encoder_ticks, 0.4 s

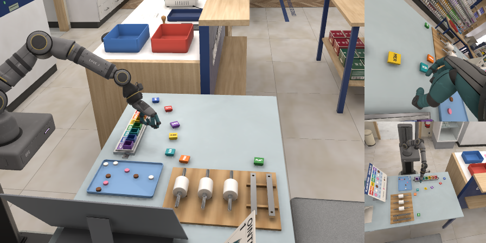R joints -52 53 -43 84 4 31 56, 593 147 918, 0 0 -100, 87 -48 0, 20, tips 14 17 90, 14 62 92, 5 37 62. Torso joints 582. Base. Camera 939 -1057 1682, -15 84 -51, 99 15 -5
1452,2647,1561,2998,2090,2400,2680,20,14,17,90,14,62,92,5,37,62,582,0,0,2048

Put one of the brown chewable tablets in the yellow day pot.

1530,2658,1503,3029,2115,2439,2745,20,14,17,90,14,62,91,5,37,62,582,0,0,2048
